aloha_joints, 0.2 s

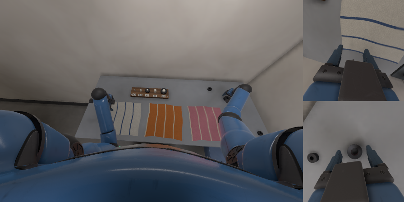R joints 40 40 48 0 -64 -1, 600 -643 842, 33 -26 -91, -62 -78 0, 77. L joints 18 0 121 0 -109 -108, 439 330 892, 20 6 -98, -98 1 -20, 66. Torso joints 677. Base. Camera 96 4 1586, 50 3 -87, 6 -100 0
[0.309, 0.005, 2.108, 0.004, -1.903, -1.880, 0.70, 0.690, 0.704, 0.841, 0.008, -1.109, -0.023, 0.82, 0.677, 0.000, 0.000, 0.000]

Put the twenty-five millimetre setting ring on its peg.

[0.311, 0.004, 2.109, 0.005, -1.903, -1.881, 0.70, 0.691, 0.726, 0.762, 0.008, -1.050, -0.025, 0.70, 0.677, 0.000, 0.000, 0.000]
